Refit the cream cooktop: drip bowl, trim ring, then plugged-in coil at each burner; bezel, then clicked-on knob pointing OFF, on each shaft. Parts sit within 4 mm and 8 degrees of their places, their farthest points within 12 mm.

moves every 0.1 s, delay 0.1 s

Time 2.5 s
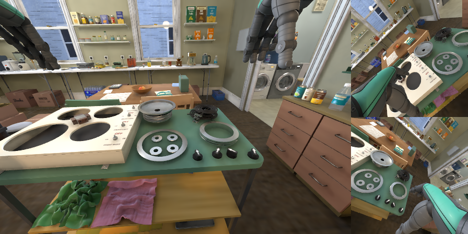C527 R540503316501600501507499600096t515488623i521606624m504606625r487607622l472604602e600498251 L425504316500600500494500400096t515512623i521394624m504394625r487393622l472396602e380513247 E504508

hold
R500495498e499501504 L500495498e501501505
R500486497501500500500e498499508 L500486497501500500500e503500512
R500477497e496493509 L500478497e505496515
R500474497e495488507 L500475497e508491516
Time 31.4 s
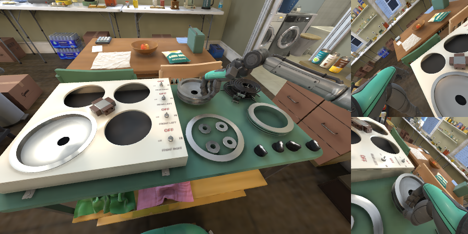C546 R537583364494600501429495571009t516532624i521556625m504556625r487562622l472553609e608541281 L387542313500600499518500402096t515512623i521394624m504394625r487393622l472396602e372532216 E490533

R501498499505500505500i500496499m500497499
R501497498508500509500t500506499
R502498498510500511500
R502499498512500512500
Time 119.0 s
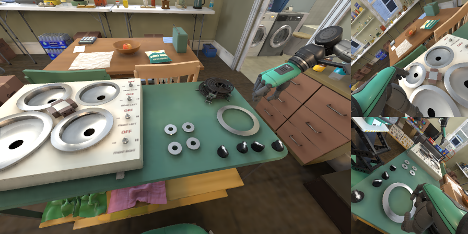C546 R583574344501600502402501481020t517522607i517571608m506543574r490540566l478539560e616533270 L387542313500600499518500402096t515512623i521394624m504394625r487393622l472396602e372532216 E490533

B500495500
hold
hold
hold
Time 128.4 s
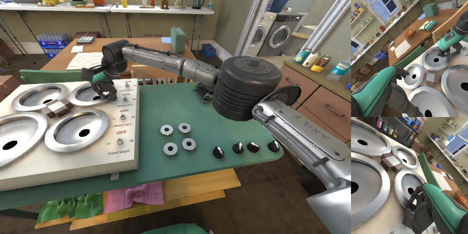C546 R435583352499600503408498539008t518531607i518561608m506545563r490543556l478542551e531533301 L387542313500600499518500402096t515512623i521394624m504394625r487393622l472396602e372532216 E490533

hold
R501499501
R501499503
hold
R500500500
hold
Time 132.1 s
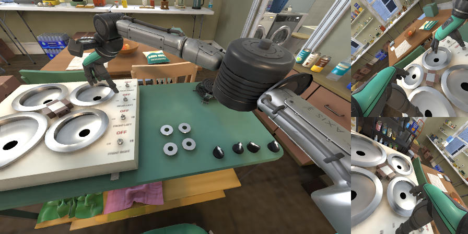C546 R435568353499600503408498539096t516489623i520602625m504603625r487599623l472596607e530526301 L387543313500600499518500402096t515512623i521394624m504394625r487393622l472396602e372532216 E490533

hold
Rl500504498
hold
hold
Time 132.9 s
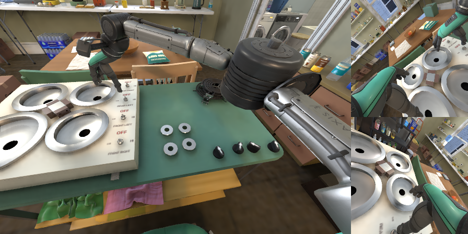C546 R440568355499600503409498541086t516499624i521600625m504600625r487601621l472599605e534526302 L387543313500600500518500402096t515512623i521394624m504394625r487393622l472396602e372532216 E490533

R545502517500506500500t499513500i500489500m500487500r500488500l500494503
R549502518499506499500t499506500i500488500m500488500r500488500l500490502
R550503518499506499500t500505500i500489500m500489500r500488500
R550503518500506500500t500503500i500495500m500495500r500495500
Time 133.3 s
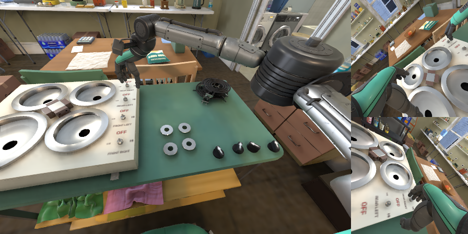C546 R460569363500600503412499548058t515512624i521585625m504584625r487585621l472587609e550526305 L387542313500600500518500402096t515512623i521394624m504394625r487393622l472396602e372532216 E490533

R550503518500506500500t500499500i501500500m501500500r500496500l500496500e535500498
R550503519500505500500t500505500i500498500m500499500e533500496
R550502519500505499500t500501500e529501495
R550503518499506499500t500504500i500497500e528503494
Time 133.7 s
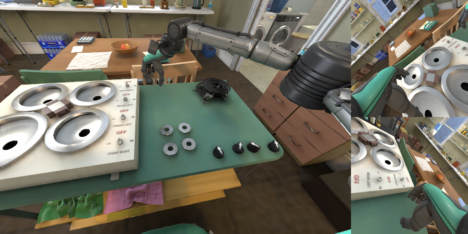C546 R482571371500600503417498556052t515514624i521581625m504581625r487580621l472582609e566526304 L387542313500600499518500402096t515512623i521394624m504394625r487393622l472396602e372532216 E490533

R549502518500506500500t501510499i500494500m500496500e526503494
R550504519500506500500t500499500i500499500m500499500e524504493
R550502519500506500500i500501500e520503494
R550502519500506500500e518503493
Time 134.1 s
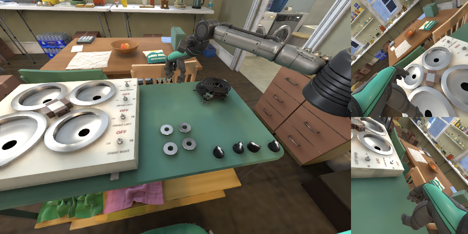C546 R504572379500600503422498563043t515519624i521577625m504578625r487580621l472582609e578528301 L387542313500600500518500402096t515512623i521394624m504394625r487393622l472396602e372532216 E490533

R549503518500506499500e515504494
R550503519500506499500e513503495
R550504519500505500500e511503495
R549502519500505500500
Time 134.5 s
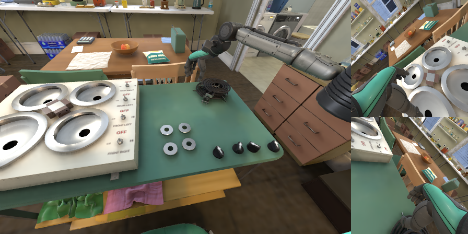C546 R526574387501600503428499570049t515515624i521579625m504578625r487580621l472582609e585529298 L387542313500600499518499402096t515512623i521394624m504394625r487393622l472396602e372532216 E490533

R544501517500505500500
R538503514500505500500
R529502511500504499500
R519501507500502499500
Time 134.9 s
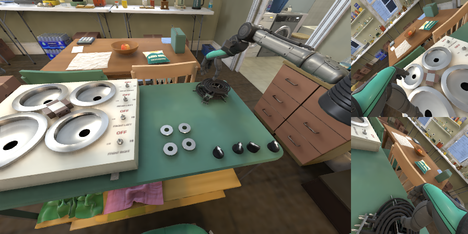C546 R545575394501600502434499575049t515514624i521579625m504578625r487580621l472582609e587531297 L387543313500600499518500402096t515512623i521394624m504394625r487393622l472396602e372532216 E490533

R509500503500501500500
hold
hold
hold
R500506498500500499500
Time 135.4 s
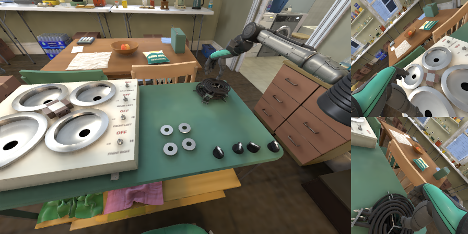C546 R548575396501600502435499576049t515514624i521579625m504578625r487580621l472582609e587532298 L387543313500600499518500402096t515512623i521394624m504394625r487393622l472396602e372532216 E490533

R501513497
R501516497499500499500
R500514499
R500512500
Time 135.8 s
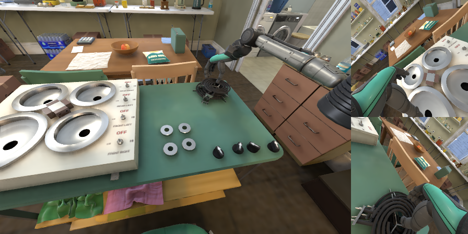C546 R549580395502600501435501576049t515514624i521579625m504579625r487580621l472582609e588533297 L387543313500600499518500402096t515512623i521394624m504394625r487393622l472396602e372532216 E490533

R500509500
hold
hold
hold
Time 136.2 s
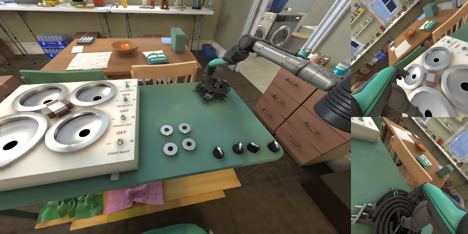C546 R549584395503600501435501576049t515514624i521579625m504578625r487580621l472582609e588535297 L387543313500600499518500402096t515512623i521394624m504394625r487393622l472396602e372532216 E490533

Rt500505500i500495500m500495500r500495500l500495500
hold
R500500500t500505500i500495500r500495500l500495500
Rt500499500i501500500m500495500r500495500l500495500
Rt501507499i500496499m500498499r500495500l500495500
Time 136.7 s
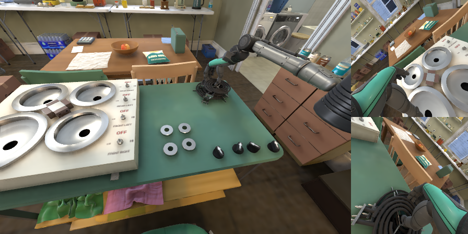C546 R549584395503600501435501576042t515518624i521575626m504575625r487575622l472577609e588535297 L387543313500600499518500402096t515512623i521394624m504394625r487393622l472396602e372532216 E490533

Rt502523495i500488498m500495499
Rt504538488i499481495m500492497
Rt504539486i499479495m501490497
R500495499t503539486i499477494m501487497r500498500l500498500
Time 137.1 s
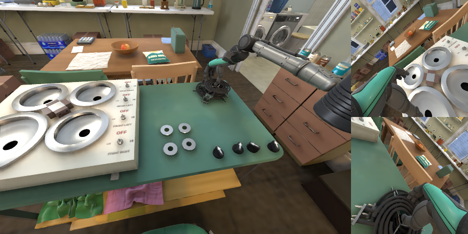C546 R549584395503600501435501576039t515520624i521574625m504574625r487570622l472572609e588535297 L387543313500600499518500402096t515512623i521394624m504394625r487393622l472396602e372532216 E490533

R500488499i499476493m501486496r500497500
R501479496500504500500r501494499e508487496
R504473489500509500500
R507474482500514500500
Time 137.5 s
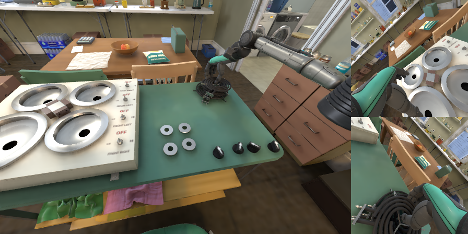C546 R549579394502600501436501577038t515521624i521574625m504574625r487569622l472571609e589532296 L387542313500600499518499402096t515512623i521394624m504394625r487393622l472396602e372532216 E490533

R509480477500517500500
R509487475500519500500
R509491476499520500500
R509492477499520500500
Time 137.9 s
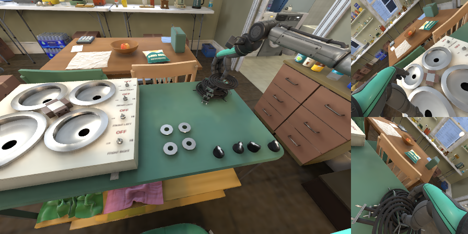C546 R552570385503600502457499590038t515521624i520574625m504574625r488569622l472570609e601527288 L387542313500600499518500402096t515512623i521394624m504394625r487393622l472396602e372532216 E490533

R509493476499519500500
R509494476499519500500
R509495476499520500500
R509497476499520500500e509496489
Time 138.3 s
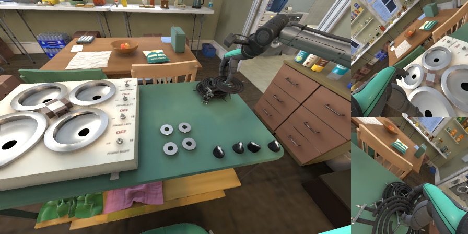C546 R556567374502600501485499599038t515521624i520574625m504574625r488569622l472570609e608526281 L387542313500600499518499402096t515512623i521394624m504394625r487393622l472396602e372532216 E490533

R509497476499519500500e509496488
R509497476499519500500
R509497476499519500500
R509498476499520500500
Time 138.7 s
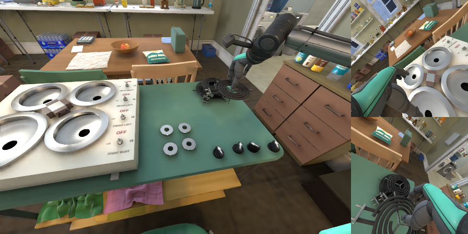C546 R560567364502600501515499599038t516521624i520574625m504574625r488568622l472570609e613525276 L387542313500600500518500402096t515512623i521394624m504394625r487393622l472396602e372532216 E490533

R509498477499520500500
R509499477499519500500
R509499476499519500500
R509499476499520500500
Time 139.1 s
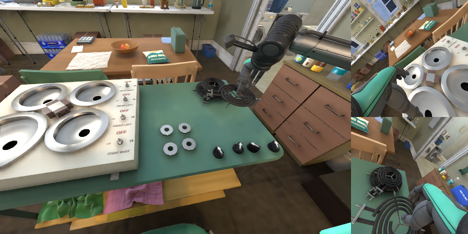C546 R564566354502600501543499590038t516521624i520574625m504573625r488568622l472570609e615526272 L387542313500600499518499402096t515512623i521394624m504394625r487393622l472396602e372532216 E490533

R509499476499520500500
R509500478499518500500
R507500481499515501500
R505500487499510501500
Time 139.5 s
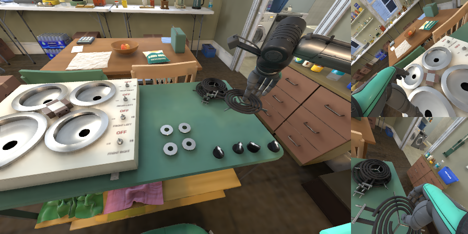C546 R568566344501600501567498574038t516521624i520574625m504573625r488568622l472570609e616526270 L387542313500600499518499402096t515512623i521394624m504394625r487393622l472396602e372532216 E490533

hold
hold
Rt502539485i500477494m500487496r500495499
R499499500499500500500
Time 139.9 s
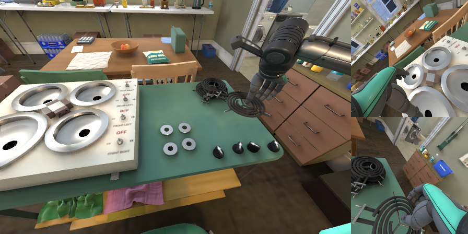C546 R569566341501600500573499568038t516521624i520574625m504573625r488568622l472570609e617526270 L387542313500600499518500402096t515512623i521394624m504394625r487393622l472396602e372532216 E490533

hold
hold
B500502500
B500506500
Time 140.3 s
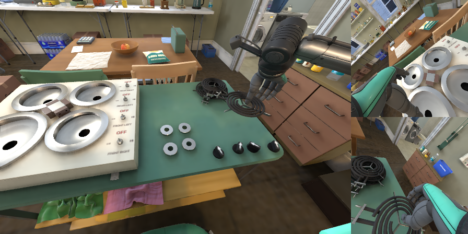C546 R569566341501600500573500568038t515521624i521574625m504574625r487568622l472570609e617526270 L387542313500600499518500402096t515512623i521394624m504394625r487393622l472396602e372532216 E490533

B500513500
B500521500
R498498499 B500528501
B499533501
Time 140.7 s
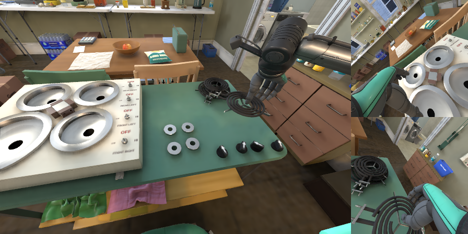C546 R569567341500600499573500568038t515521624i521574625m504574625r487568622l472570609e616526270 L387542313499600499518499402096t515512623i521394624m504394625r487393622l472396602e371532216 E490533

B499539501
B500544500
B500549501
B500554501
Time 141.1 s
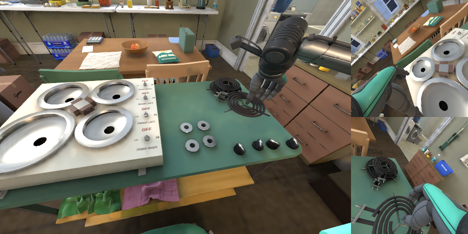C546 R569567341501600500573500568038t515521624i521574625m504574625r487568622l472570609e616526270 L387542313500600500518500402096t515512623i521394624m504394625r487393622l472396602e371532216 E490533

B499558501
B499560501
B499562501
B500564501
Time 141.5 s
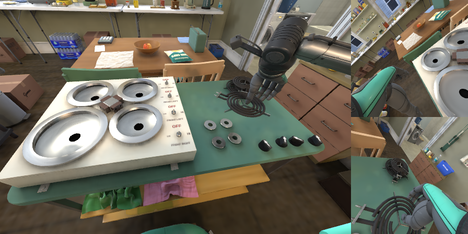C546 R569566340501600499573500568038t515521624i521574625m504574625r487568622l472570609e617526270 L387542313500600499518499402096t515512623i521394624m504394625r487393622l472396602e372532216 E490533

B500565501
Rt501539485 B500565501
B499564501
B499562501
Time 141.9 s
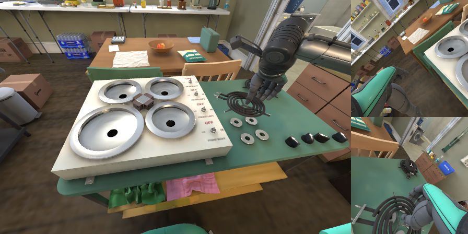C546 R569566340501600499573500568038t515521624i521574625m504574625r487568622l472570609e617526270 L387542313500600499518499402096t515512623i521394624m504394625r487393622l472396602e372532216 E490533

B499560501
B500557501
B500554501
B500550501
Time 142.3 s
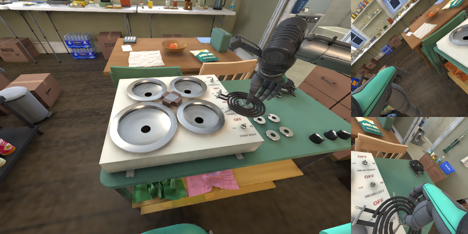C546 R569566341501600500573500568038t514521624i521574625m504574625r487568622l472570609e617526270 L387542313500600500518500402096t515512623i521394624m504394625r487393622l472396602e372532216 E490533

B499544501
B499538501
B500533501
B500527500
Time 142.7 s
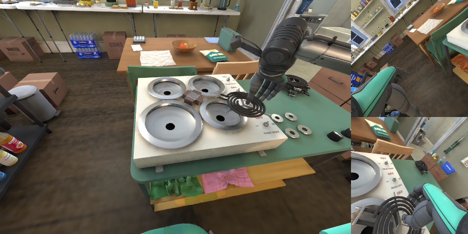C546 R569566341501600500573499568038t514521624i521574625m504574625r487568622l472570609e617526270 L387543313500600499518499402096t515512623i521394624m504394625r487393622l472396602e373532216 E490533

B500520500
B500513500
B500507500
hold
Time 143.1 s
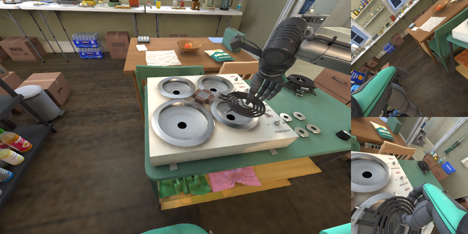C546 R569566341501600500573499568038t514521624i521574625m504574625r487568622l472570609e617526270 L387543313500600499518499402096t515512623i521394624m504394625r487393622l472396602e373532216 E490533

hold
hold
hold
hold
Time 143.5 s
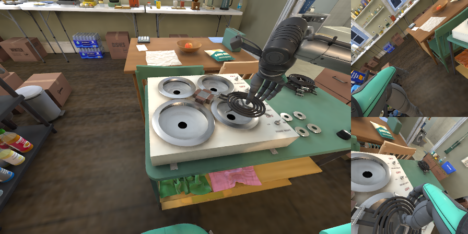C546 R569567341501600500573500568038t514521624i521574625m504574625r487568622l472570609e616526270 L387542313500600499518499402096t515512623i521394624m504394625r487393622l472396602e372532216 E490533

R501505502499500500500
R502512504
R502514504499501501500
R501513503499501501500
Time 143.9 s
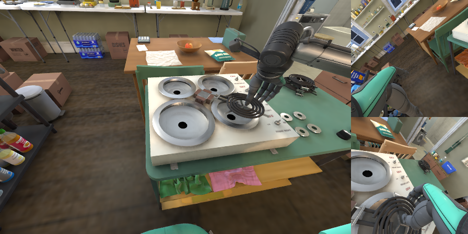C546 R570569341501600499573500568038t514521624i521574625m504574625r487568622l472570609e616527270 L387542313500600500518500402096t515512623i521394624m504394625r487393622l472396602e372532216 E490533

R500511501
R500508500
R500504500
hold
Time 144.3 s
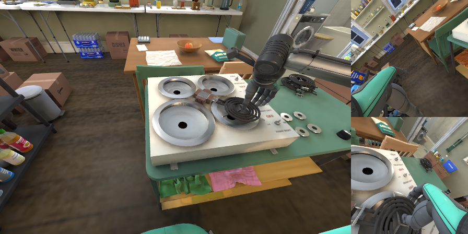C546 R570574342500600498574501567038t514521624i521574625m504574625r487568622l472570609e616528271 L387542313500600499518499402096t515512623i521394624m504394625r487393622l472396602e372532216 E490533

hold
R500499499
hold
R500500500
hold
Rt503539485i500478494r501494498
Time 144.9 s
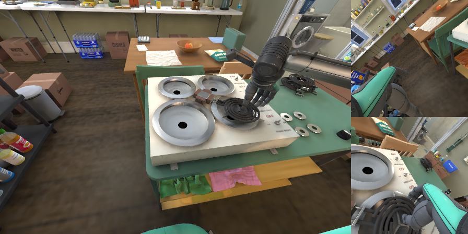C546 R570575342500600498574501567038t514521624i521574625m504574625r487568622l472570609e616528271 L387542313500600499518500402096t515512623i521394624m504394625r487393622l472396602e372532216 E490533

hold
R499499500
R498499501
R498499501
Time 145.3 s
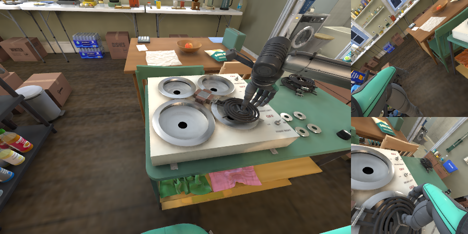C546 R570575343500600498574501567038t514521624i522574625m504574625r488568622l472570609e616528271 L387542313500600499518500402096t515512623i521394624m504394625r487393622l472396602e372532216 E490533

R498499501
R497499502
R497499502
R498499501
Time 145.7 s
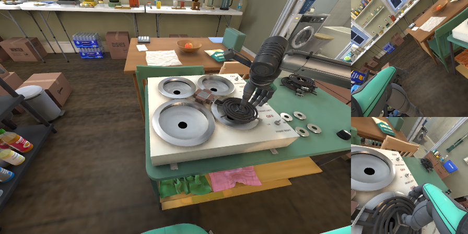C546 R568575343500600498574501567038t514521624i522574625m504574625r488568622l472570609e615528272 L387542313500600499518500402096t515512623i521394624m504394625r487393622l472396602e372532216 E490533

R499499500
hold
hold
R497499502t504539485
R493499504
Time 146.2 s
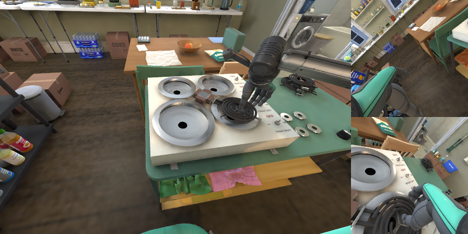C546 R568575344500600498574501567038t514521624i522574625m504574625r488568622l472570609e615528273 L387542313500600499518500402096t515512623i521394624m504394625r487393622l472396602e372532216 E490533

R492499504500500501500
R492499504
R490499506
R488499506500500501500
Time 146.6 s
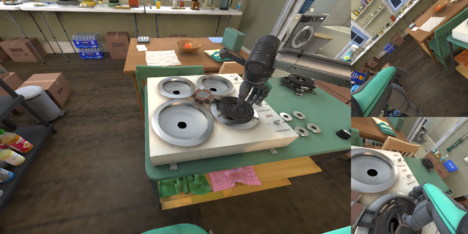C546 R565576345500600498574502567038t513521624i522574625m504574625r487569622l472570609e613528275 L387542313500600500518500402096t515512623i521394624m504394625r487393622l472396602e371532216 E490533

hold
Ri498477494m501487496r501494498
R495498500
R499498497
